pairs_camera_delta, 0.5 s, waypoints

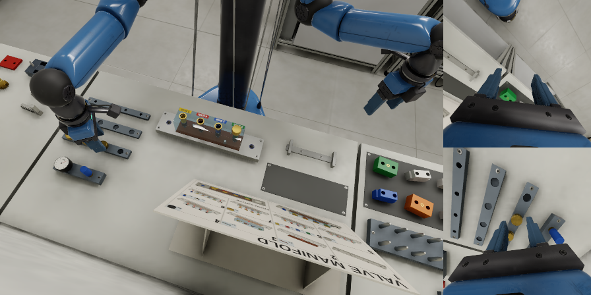R -341 -19 703, -4 44 90, 30 86 -41, 40. L 442 -115 705, -3 44 90, 95 -25 16, 64. Base. Camera 1534, 3 -44 -90

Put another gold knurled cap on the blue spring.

R: position x=+1 y=+8 z=+20 | L: position x=+0 y=+0 z=+0 | base forward=+0 left=+0 turn_left=+0.0
